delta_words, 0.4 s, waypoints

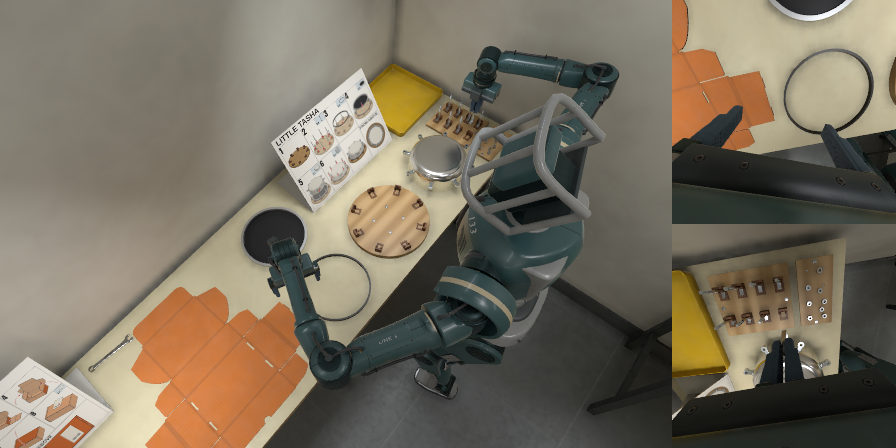R 396 1207 1093, 0 100 1, 81 1 -59, 5. L -187 1217 477, 0 100 -1, 92 0 38, 110. Base. Camera 1381, -6 88 48, 100 6 0

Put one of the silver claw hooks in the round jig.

R left 58 up 9 near 75 ccw 33 close 4 L right 0 B500500500
